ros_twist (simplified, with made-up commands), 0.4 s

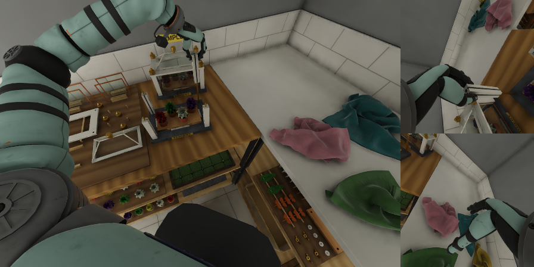R 427 -300 287, 0 0 -100, 98 20 0, 81, tips 13 -10 103, 18 89 104, 3 90 105. L 608 226 239, 24 16 -96, -55 83 0, 17, tips 12 -24 104, 20 -53 106, 5 -53 106. Base. Head 20 47. Camera 156 27 493, 50 23 -83, 34 -94 -6

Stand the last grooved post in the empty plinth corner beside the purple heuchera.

right_twist: {linear: {x: 0.000, y: 0.000, z: 0.000}, angular: {x: 0.00, y: 0.00, z: 0.00}}
right_gripper: {position: 0.081}
right_thumb: {thumb_x: 0.000, thumb_y: 0.000, thumb_z: 0.000}
right_index: {index_x: 0.000, index_y: 0.000, index_z: 0.000}
right_middle: {middle_x: 0.000, middle_y: 0.000, middle_z: 0.000}
left_twist: {linear: {x: 0.000, y: 0.002, z: -0.113}, angular: {x: 0.00, y: 0.00, z: 0.00}}
left_gripper: {position: 0.002}
left_thumb: {thumb_x: 0.000, thumb_y: 0.000, thumb_z: 0.000}
left_index: {index_x: 0.000, index_y: 0.000, index_z: 0.000}
left_middle: {middle_x: 0.000, middle_y: 0.000, middle_z: 0.000}
cmd_vel: {linear: {x: 0.000, y: 0.000}, angular: {z: 0.000}}
head: {pan: 0.00, tilt: 0.00}
